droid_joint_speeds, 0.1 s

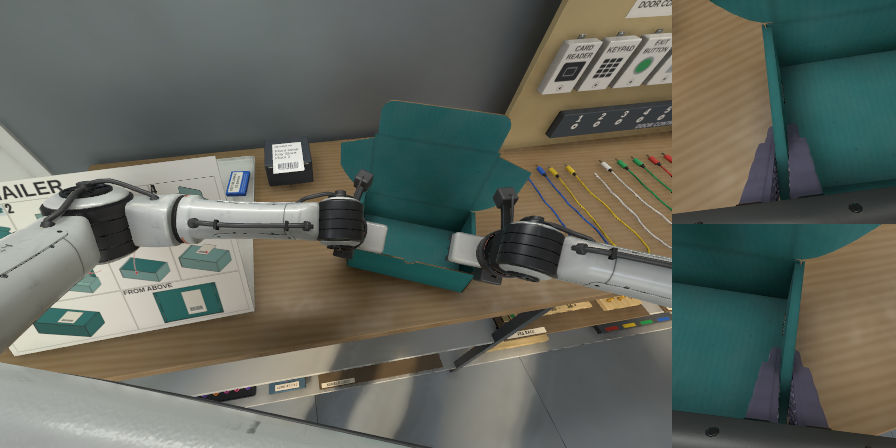R joints 70 47 -97 114 37 -71 85, 501 -198 31, 49 -4 -87, -9 -100 0, 9. L joints 61 22 -87 101 32 -79 78, 512 37 26, 50 -5 -86, -9 -100 0, 9. Torso joints 392. Base. Head 10 52. Camera 144 13 554, 61 11 -79, 17 -98 0

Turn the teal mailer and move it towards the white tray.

[0.04, -0.03, -0.12, -0.06, -0.03, 0.09, 0.03, 0.78, -0.03, 0.03, -0.01, -0.03, -0.01, 0.09, -0.06, 0.78, 0.000, 0.000, 0.000, 0.00, 0.00, 0.00]
